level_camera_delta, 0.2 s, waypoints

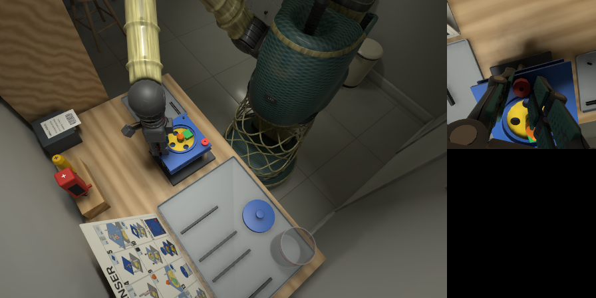R -136 717 384, 0 100 0, -10 0 99, 31. Camera 879, 8 88 47, 100 -9 0

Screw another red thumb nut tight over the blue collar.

R501500499500445500500
